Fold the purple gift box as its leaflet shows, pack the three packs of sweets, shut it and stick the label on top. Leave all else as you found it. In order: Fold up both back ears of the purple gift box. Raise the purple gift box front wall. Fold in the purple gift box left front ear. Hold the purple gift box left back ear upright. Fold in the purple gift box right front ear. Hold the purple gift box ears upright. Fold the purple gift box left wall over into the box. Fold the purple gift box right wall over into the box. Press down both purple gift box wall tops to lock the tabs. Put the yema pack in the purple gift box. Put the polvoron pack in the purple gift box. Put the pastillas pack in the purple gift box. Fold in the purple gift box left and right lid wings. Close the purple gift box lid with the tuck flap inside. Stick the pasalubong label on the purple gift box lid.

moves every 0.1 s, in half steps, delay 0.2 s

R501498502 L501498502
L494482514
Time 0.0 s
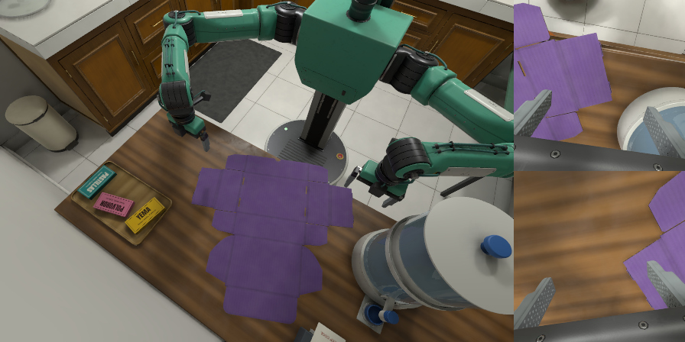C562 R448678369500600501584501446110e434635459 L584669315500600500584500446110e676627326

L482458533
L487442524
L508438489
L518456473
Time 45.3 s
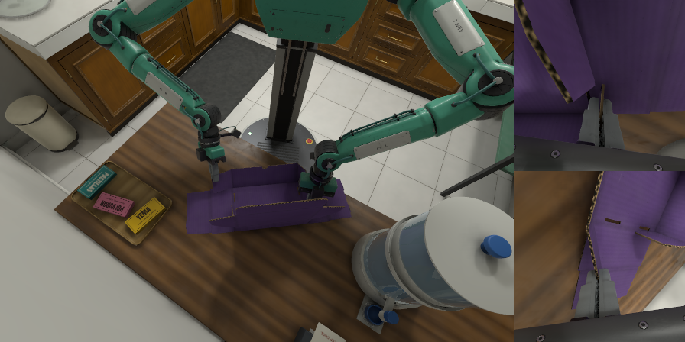C562 R468688336505581442557450435002e395616422 L547697314492592461598501482002e630598349

R528490507500468527500
R528492507500468527500
R528492509500468527500
R529494510501468526500
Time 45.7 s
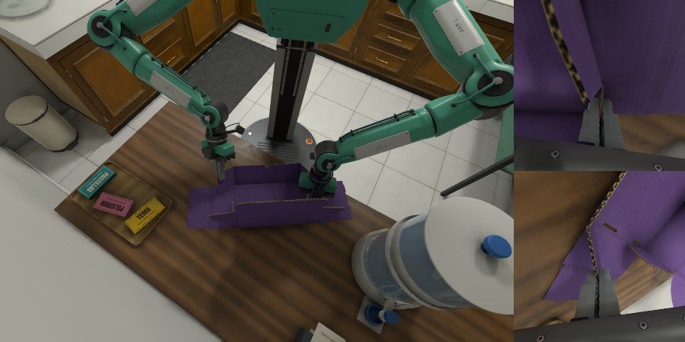C562 R473686336502581441579463451002e398614416 L547697314492592462598501482002e630598349

R531496509501468526500
R532496511501468526500e518490465
R532498511501468526500e519486462
R533500513501468526500e522488463
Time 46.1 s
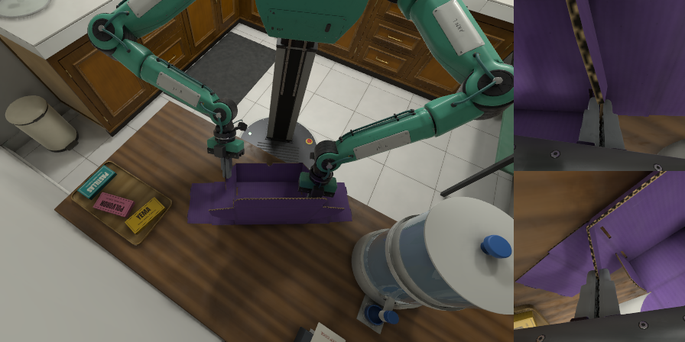C562 R479684338500581441593479470002e401612410 L547697314492592462598501482002e630598349

R534500515503468525500
R534502515503468525500
R532504516504470527500
R533504518504470527500
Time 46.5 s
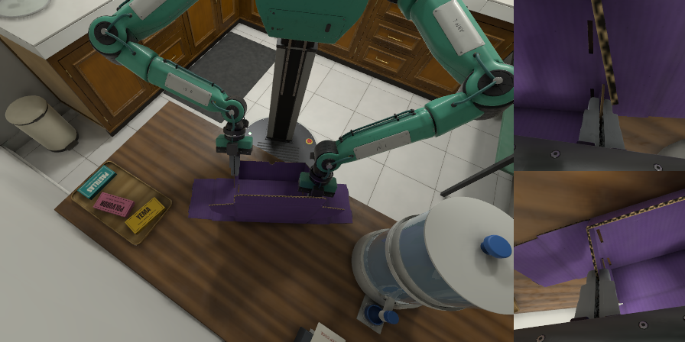C562 R485684339497581441600498492002e405610403 L547697314492592462598501482002e630598349

R534506519504468527500
R534506519504468527500e530488461
R532508520503470525500e534484459
R533508522506470526500e535488461
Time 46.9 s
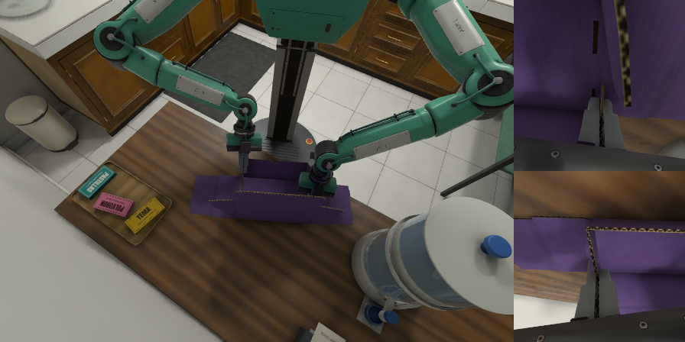C562 R492684342495581441597517515002e411608396 L547697314492592462598501482002e630598349

R530510521506470526500e535492466
R530510521506468526500e533488467
R527510520505468524500
R522510518505470524500
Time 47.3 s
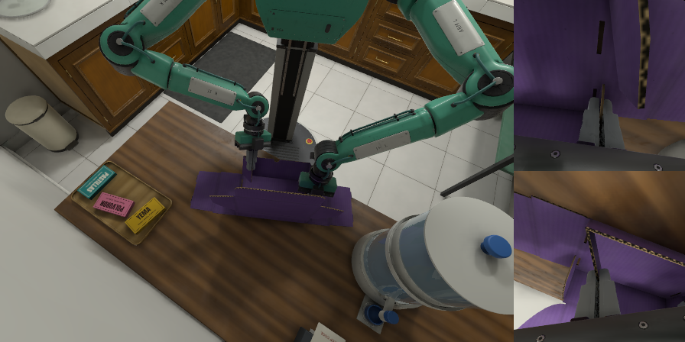C562 R498685346492581441587534536002e418606388 L547697314492592462598501481002e630598349

R519512517505468524500 L502498499
R517512516507468523500
R515512517507468523500
R513512518506468522500e525478477
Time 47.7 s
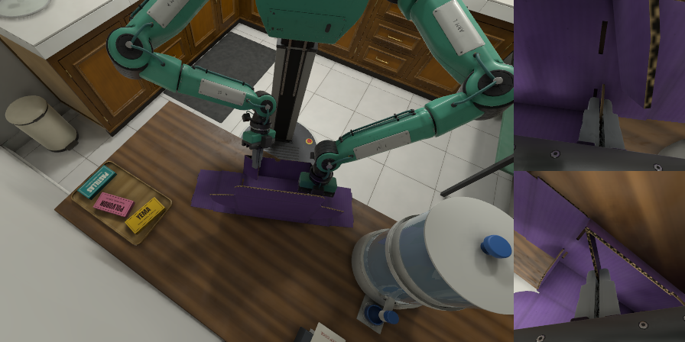C562 R503687348491581441568547555002e424604383 L547697314492592462598501481002e630598349

R511512519506468522500
R510510517506468522500
R510510517505470520500
R506506513504482513500
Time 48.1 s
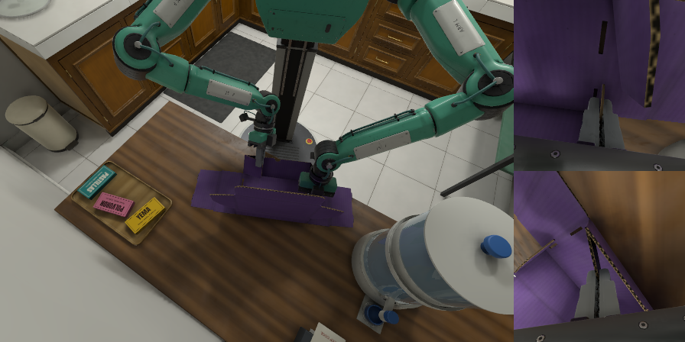C562 R505690351491581442545555570003e430600379 L547697314492592462598501481002e630598349

R503502507502492504500
hold
hold
R496494497501514488500
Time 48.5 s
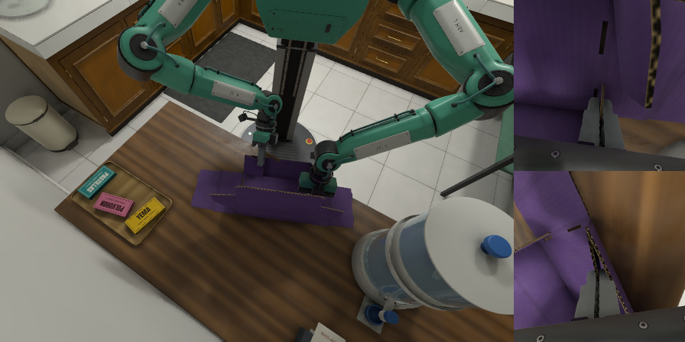C562 R506691352491581442535557574002e432599377 L547697314492592462598501482002e630598349

R492490493499526480500
R489488490497532475500e472512520
R487488491497534475500
R487488491497534475500
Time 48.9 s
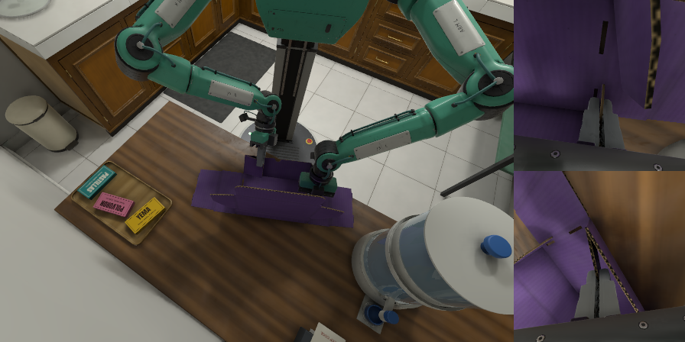C562 R505689351491581442551554567002e428601379 L547697314492592462598501481002e630598349

R485490492500534476500
R485490492500534476500
R483492493498534477500
R482492495498534477500e477514522
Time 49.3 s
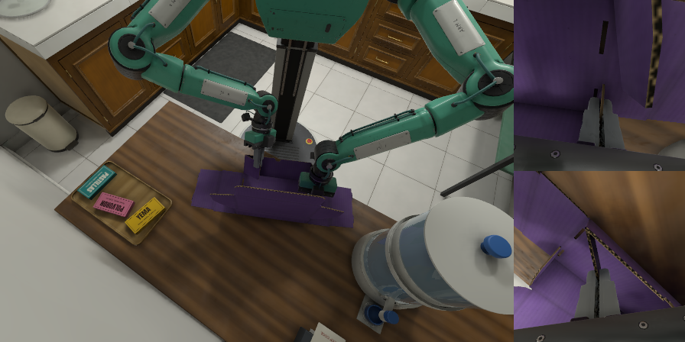C562 R502687348492581442573544552002e423604384 L547697314492592462598501481002e630598349

R482494495498534477500e476510520
R480494496500534476500
R479496497500534476500
R479496499500534476500
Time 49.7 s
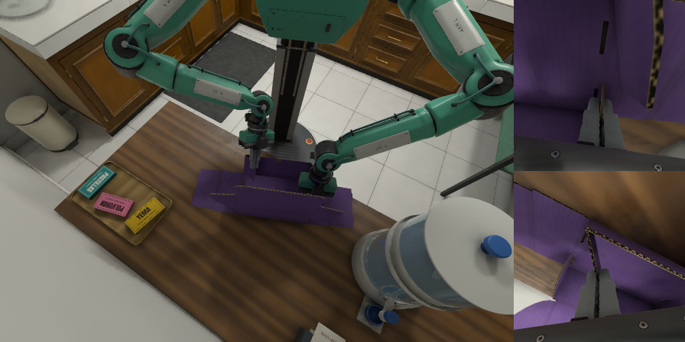C562 R498685346492581442591530529002e418607389 L547697314492592462598501481002e630598349

R479498499500534476500
R479500501500534476500
R479500501498534477500e481514525
R478500504498534477500e481512525
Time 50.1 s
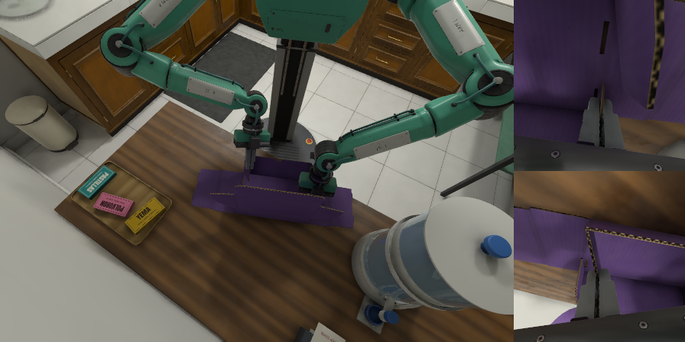C562 R495684345492581442598517509002e413611395 L547697314492592462598501481002e630598349

R480502505500532478540
R487502504501520484540
R496500502499508494534
hold
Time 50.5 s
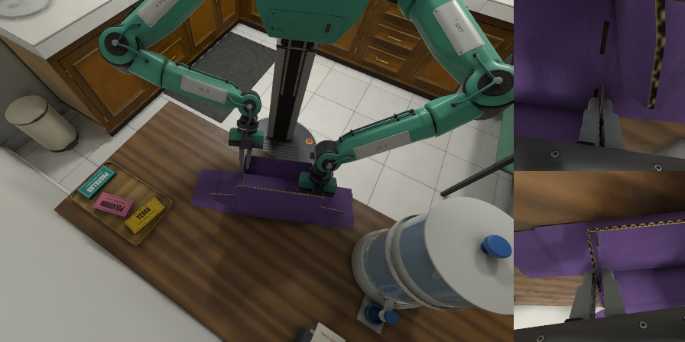C562 R491684346492581443599502489032e410614399 L547697314493592462598501482002e630598349

hold
hold
hold
hold
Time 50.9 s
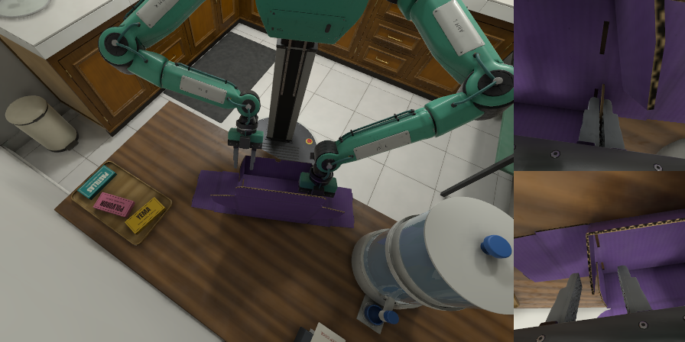C562 R491684346491581442599502488044e410614399 L547697314493592462598500482002e630598349

R496500495501502497500
R491500491499506494460
R493500495500504496460
R497500499499502498466
hold
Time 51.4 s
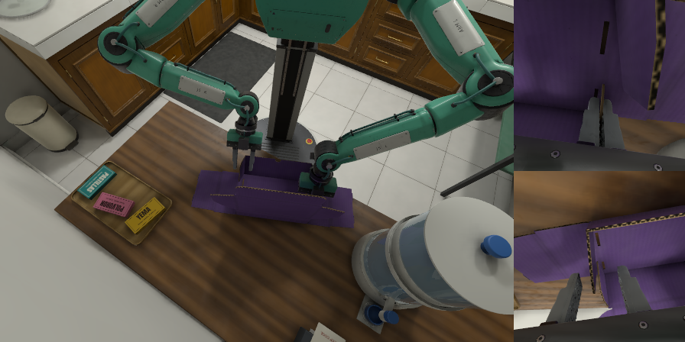C562 R490684344492581442599499486023e409614401 L547697314493592462598500482002e630598349

R500500500502500499500
R501502493513498498500
R500506487524498500500
R501508484530498499500
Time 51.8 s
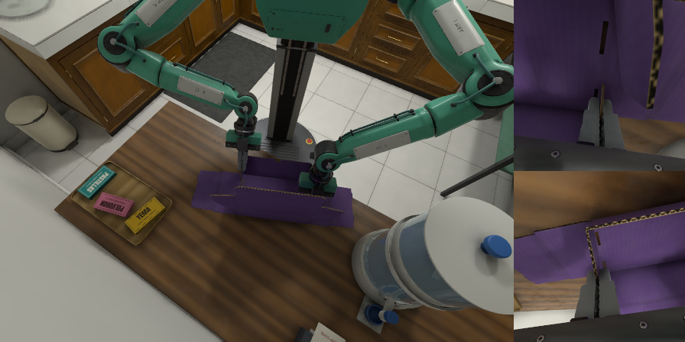C562 R489685344493582444599499486002e409613400 L547697314492592462598501482002e630598349

R498510483531498496500e513476476
R498510483531498496500
R497510484530500497500
R498512486529500495500
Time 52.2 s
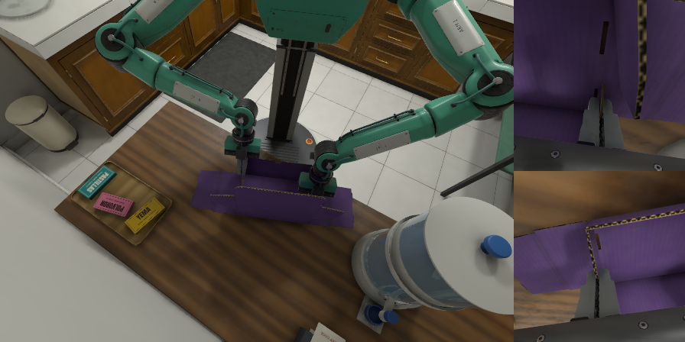C562 R489686340495593463599500487002e411608395 L547697314492592462598501482002e630598349

R498512487527500496538
R500508491517500498500
hold
hold
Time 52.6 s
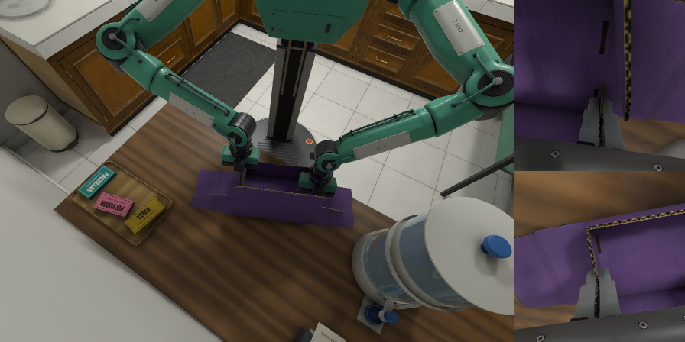C562 R489689337497599484599500487023e415608392 L547697314493592462598501482002e630598349

R500496500497500499500
R499500494485500501500
R498504486469500504505
R497506484461500506500
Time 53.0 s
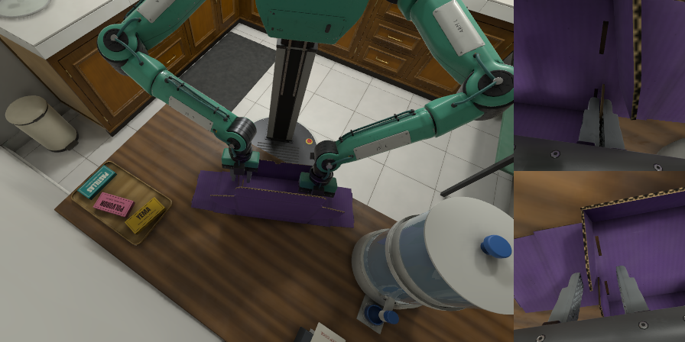C562 R489689336498599483599500487040e414608392 L547697314493592462598501482002e630598349

R496504482461500506504e494514512
R496506482461500506500
R496504482461498506503
R497508484462498505500
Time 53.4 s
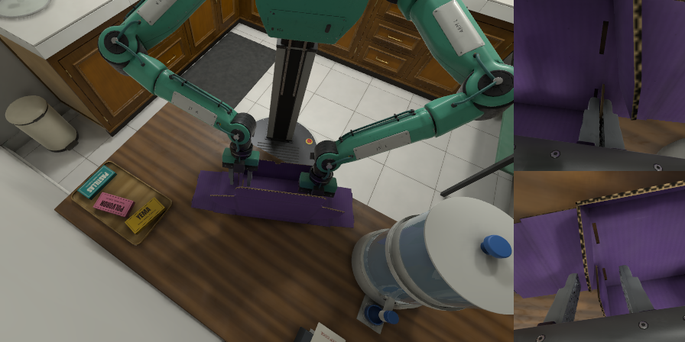C562 R488690332494590457599500487047e413611395 L547697314493592462598501482002e630598349

R497506484462500505500
R498514487472500502500
R500520491486500502500e509520500
R499520489e510508493
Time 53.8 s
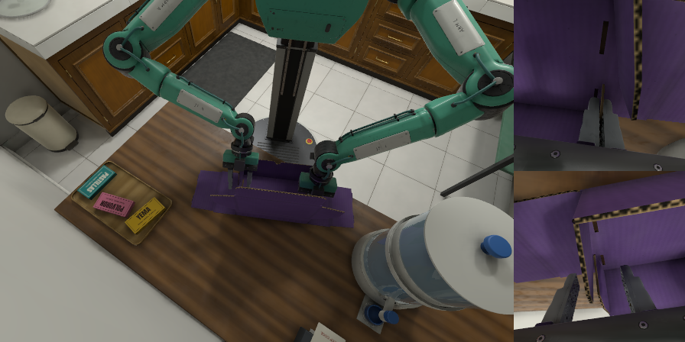C562 R487692328491576435599500487050e413618399 L547697314493592462598501482002e630598349

R500514487498500501490
R498516487
R498516492498500501489
R499514494
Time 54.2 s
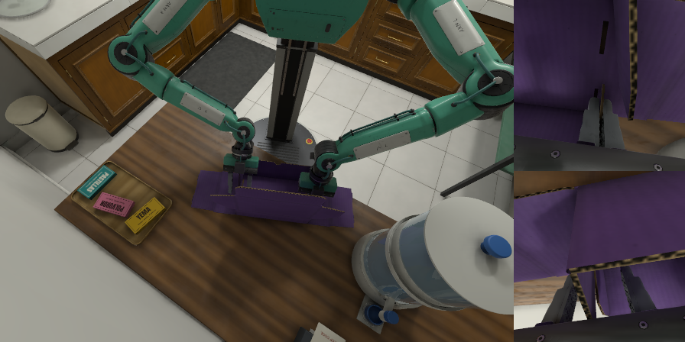C562 R487695325491574433599500487040e414619397 L547697314493592462598501482002e630598349

R499512498497502499464
hold
hold
R500510504496500502500
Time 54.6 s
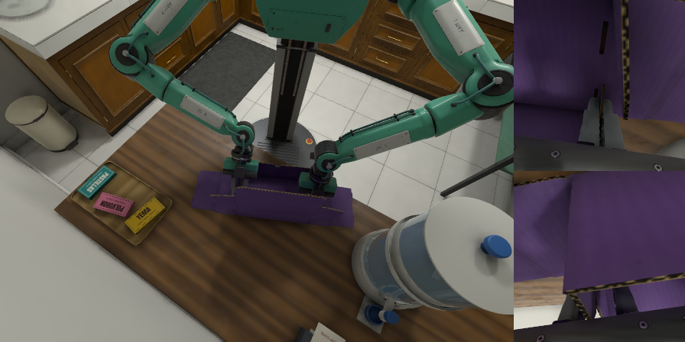C562 R487695323492574434599499487006e415619397 L547697314493592462598501482002e630598349

hold
hold
R498510505496500502511
hold
hold
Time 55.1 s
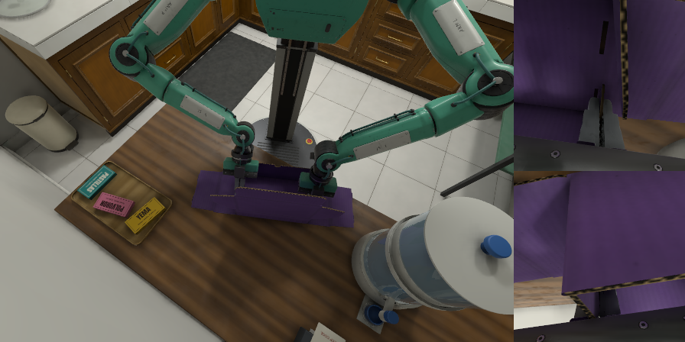C562 R487695323491574434599500487004e415619397 L547697314493592462598501482002e630598349

R500508504
R499508503
R498510501
R499512498
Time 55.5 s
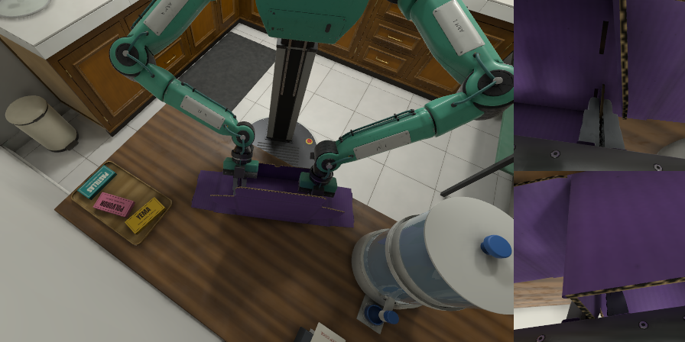C562 R487695323491574434599500487014e415619397 L547697314493592462598501482002e630598349

R499512498
R497512499496498500486
R499510503
R498508505496500502500
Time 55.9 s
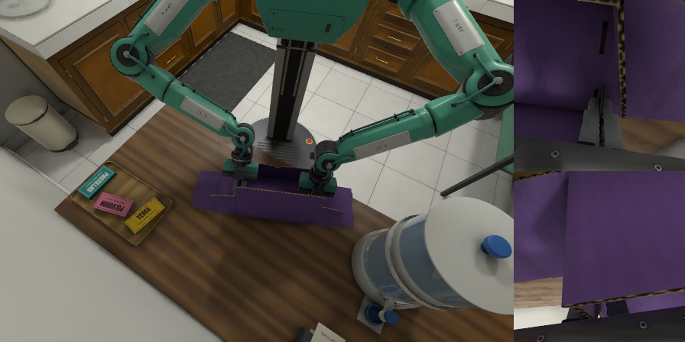C562 R487696322491574434599500487013e415619396 L547697314493592462598501482002e630598349

hold
hold
hold
L501498502498500501540
L501498502498500501540
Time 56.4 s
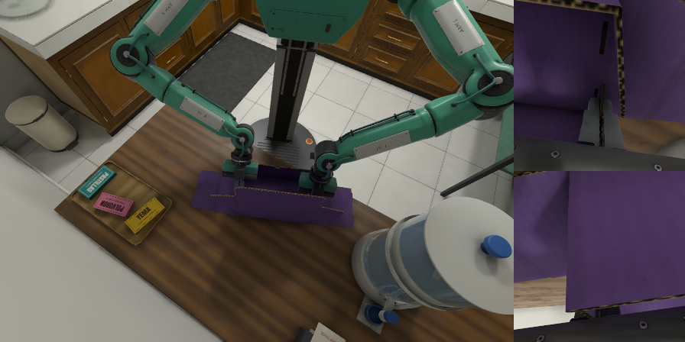C562 R487696322492574433599500488003e415619396 L547697314492592462598501482002e630598349

L501498502498500501538
L500498500500500500500
hold
hold
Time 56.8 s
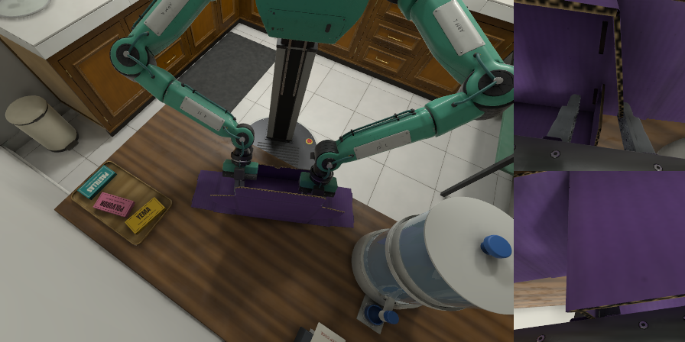C562 R487696322492574433599500488003e415619396 L547697314492592461598501482050e630598349

L503494512506496499500
L508484530515488499500e501482497
L512476539524482500496
L514474542529480500500
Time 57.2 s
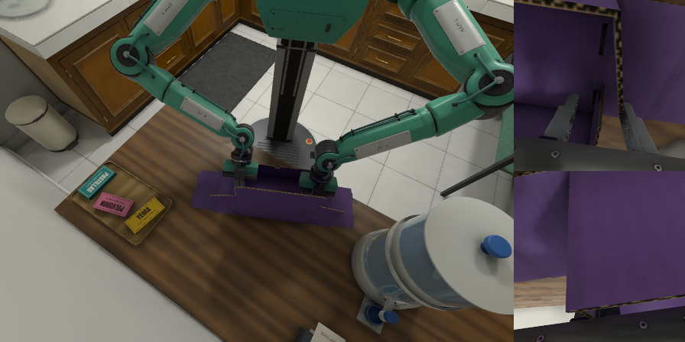C562 R487696322491574433599500488003e415619397 L548696317494594466599501486050e631596349

L514476544529480500500
L512476543529480500500
L509480533521484499500
L504488518511492499500
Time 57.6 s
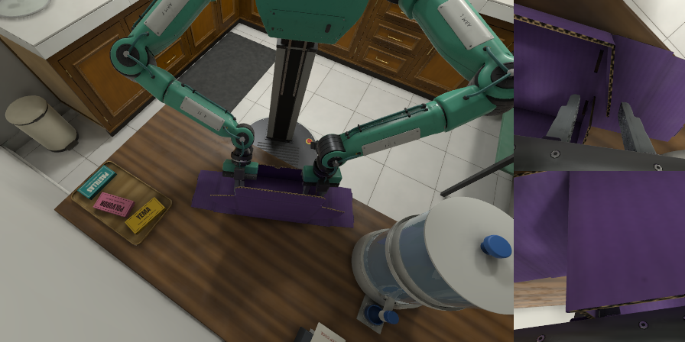C562 R487696322491574433599500488003e415619397 L551691325498599485600502500046e634593350

L502496508504498500497
L501500502
hold
hold
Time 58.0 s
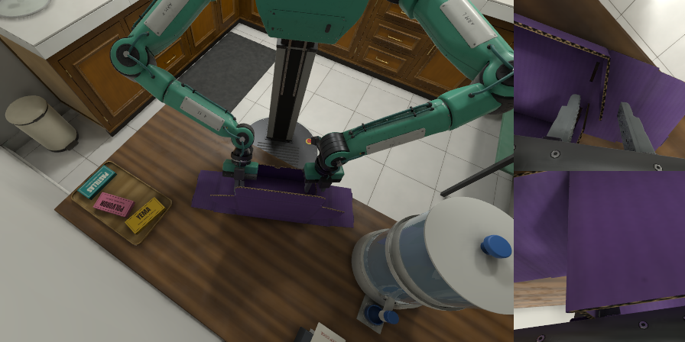C562 R487696322491574433599500488003e415619397 L552689327498599490600502504043e634593350

L499498503500500500460
L501498502500500500460
L501498502499500498477
hold
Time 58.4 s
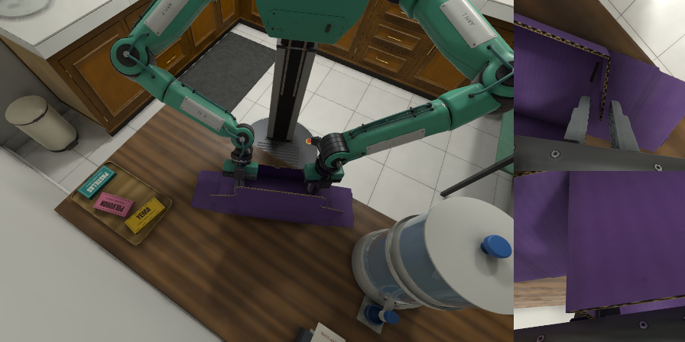C562 R487696322491574433599500488003e415619397 L552689327498599490600502504003e634593350

L498500501499508498500
L489500501499524498500
L486500502498536496500e479490492
L484500503498540496500
